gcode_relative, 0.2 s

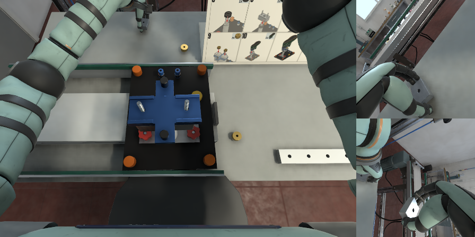R 732 22 216, 27 -31 -91, 76 65 1, 36, tips 13 16 104, 20 65 105, 6 64 105. L 726 128 14, 0 1 -100, -99 15 0, 52, tips 12 -7 105, 21 -72 106, 6 -72 106. Base. Head 0 54. Camera 201 1 436, 34 0 -94, 0 -100 0

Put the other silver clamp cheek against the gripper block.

T1 G91 G1 X0.0 Y0.0 Z0.0 A0.0 B0.0 C0.0 S20.3
T2 G91 G1 X0.0 Y0.0 Z0.0 A0.0 B0.0 C0.0 S44.4
T2 M100 (thumb) 0.0 -3.0 0.0
T2 M100 (index) -1.1 3.4 0.0
T2 M100 (middle) 0.0 4.4 0.0
